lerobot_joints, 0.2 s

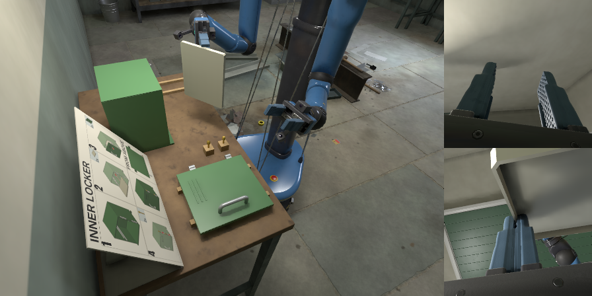R joints 2 -9 136 -109 67 41, 454 -36 1108, 52 85 -1, -1 0 -100, 2. L joints 28 -12 115 -57 30 74, 524 345 1086, 89 0 46, 5 99 -10, 50. Torso joints 647. Base. Camera 962 618 1477, -48 -51 -72, -76 65 4
{"right_j1.pos": 2.3, "right_j2.pos": -8.6, "right_j3.pos": 135.9, "right_j4.pos": -109.0, "right_j5.pos": 67.5, "right_j6.pos": 41.4, "right_grip.pos": 2, "left_j1.pos": 28.0, "left_j2.pos": -12.1, "left_j3.pos": 115.2, "left_j4.pos": -57.4, "left_j5.pos": 30.1, "left_j6.pos": 73.5, "left_grip.pos": 53, "t1.pos": 647.2, "forward.pos": 0.0, "left.pos": 0.0, "turn_left.pos": 0.0}

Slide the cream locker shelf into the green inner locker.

{"right_j1.pos": 2.2, "right_j2.pos": -8.6, "right_j3.pos": 136.0, "right_j4.pos": -109.1, "right_j5.pos": 67.2, "right_j6.pos": 41.4, "right_grip.pos": 0, "left_j1.pos": 25.6, "left_j2.pos": -13.6, "left_j3.pos": 115.3, "left_j4.pos": -62.3, "left_j5.pos": 38.0, "left_j6.pos": 77.3, "left_grip.pos": 53, "t1.pos": 647.4, "forward.pos": 0.0, "left.pos": 0.1, "turn_left.pos": 0.0}
